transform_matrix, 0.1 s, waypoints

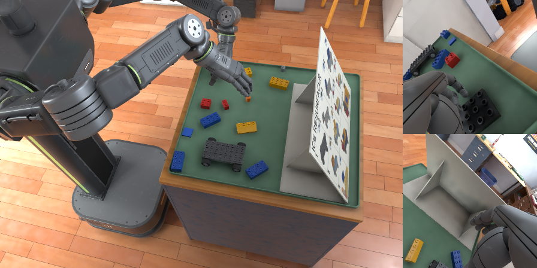R 563 39 273, 0 0 -100, 100 0 0, 81, tips 13 -10 103, 18 89 104, 3 90 105, -11 90 102, -24 88 86. L 465 309 12, 0 0 -100, 8 100 0, 40, tips 12 -3 98, 13 -76 99, 5 -37 63, -8 -34 55, -18 -33 50. Base. Camera 691 -512 958, -21 48 -85, 97 24 -10
right matrix: 0.000 1.000 -0.001 0.563 1.000 0.000 -0.002 0.039 -0.002 -0.001 -1.000 0.273; gripper: 0.081; thumb: 0.013 -0.010 0.103; index: 0.018 0.089 0.104; middle: 0.003 0.090 0.105; ring: -0.011 0.090 0.102; little: -0.024 0.088 0.086
left matrix: -0.997 0.080 0.000 0.465 0.080 0.997 0.002 0.309 0.000 0.002 -1.000 0.012; gripper: 0.040; thumb: 0.012 -0.003 0.098; index: 0.013 -0.076 0.099; middle: 0.005 -0.037 0.063; ring: -0.008 -0.034 0.055; little: -0.018 -0.033 0.050
base: 0.000 0.000 0.000

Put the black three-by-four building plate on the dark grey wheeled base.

right matrix: -0.001 1.000 -0.001 0.563 1.000 0.001 -0.002 0.038 -0.002 -0.001 -1.000 0.273
left matrix: -0.998 0.068 0.001 0.464 0.068 0.998 -0.003 0.309 -0.001 -0.003 -1.000 0.010; thumb: 0.013 -0.003 0.098; middle: 0.005 -0.037 0.062; ring: -0.008 -0.034 0.056
